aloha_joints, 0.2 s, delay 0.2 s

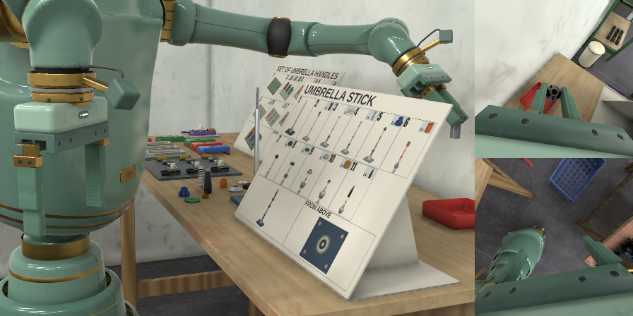R joints 13 130 -32 140 112 -49 46, 291 -407 161, 0 0 -100, 0 -100 0, 110. L joints 90 46 -80 80 -119 51 -3, 718 247 207, 66 -32 -68, -43 -90 1, 27. Torso joints 253. Base. Camera 662 -983 353, -29 94 -19, 96 29 1
[1.570, 0.806, -1.389, 1.398, -2.082, 0.896, -0.047, 0.24, 0.220, 2.272, -0.564, 2.448, 1.963, -0.849, 0.805, 1.00, 0.253, 0.000, 0.000, 0.000]

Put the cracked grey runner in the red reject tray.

[1.403, 0.729, -1.370, 1.207, -2.037, 0.701, -0.117, 0.11, 0.220, 2.272, -0.565, 2.448, 1.963, -0.849, 0.805, 1.00, 0.253, 0.000, 0.000, 0.000]
